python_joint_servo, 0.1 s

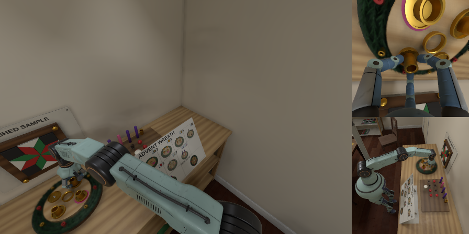R joints -19 70 39 9 57 -60, 684 274 74, 11 20 -97, 26 94 22, 35, tips 0 -25 146, 22 12 147, -23 12 146. Torso joints 315. Base. Camera 30 148 782, 56 -57 -60, -71 -70 0
arm.servo_j([-0.325, 1.230, 0.682, 0.150, 0.987, -1.044])
arm.gripper.move(0.035)
arm.move_thumb(0.000, -0.025, 0.146)
arm.move_index(0.022, 0.012, 0.147)
arm.move_middle(-0.023, 0.012, 0.146)
torso.move(0.315)
base.move(0.000, 0.000, 0.000)

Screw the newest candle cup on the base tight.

arm.servo_j([-0.326, 1.233, 0.674, 0.147, 0.994, -1.524])
arm.move_index(0.022, 0.012, 0.146)
